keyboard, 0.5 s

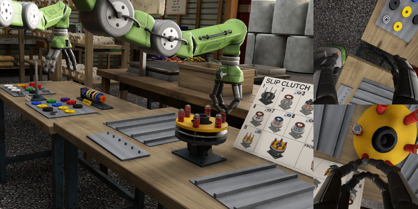R 250 261 1150, 0 100 -1, -83 0 56, 13, tips 19 -15 147, 18 14 147, -18 6 147, -18 -6 146. L -427 214 1585, 0 100 0, 46 -1 89, 126, tips 19 74 147, 18 -74 147, -18 -74 146, -18 74 147. Base. Camera 1250, 1 22 98, 100 -6 0

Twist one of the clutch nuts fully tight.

R> d2 s3 e13 x13 thumb 0 22 -16 index 0 -27 -24 middle 0 -27 -25 ring 0 27 -25
